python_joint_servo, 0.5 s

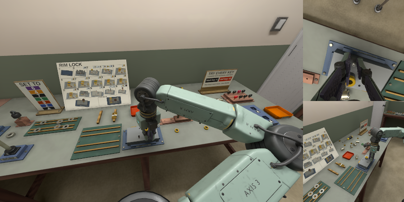R joints 79 100 -69 135 -68 98 41, 536 -49 55, 0 0 -100, -32 95 0, 14. Torso joints 548. Base. Camera 241 -14 490, 78 -13 -61, -16 -99 0
arm.servo_j([1.372, 1.737, -1.199, 2.353, -1.187, 1.705, 0.717])
arm.gripper.move(0.014)
torso.move(0.548)
base.move(0.000, 0.000, 0.000)

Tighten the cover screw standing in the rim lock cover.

arm.servo_j([1.375, 1.745, -1.210, 2.337, -1.196, 1.696, -0.506])
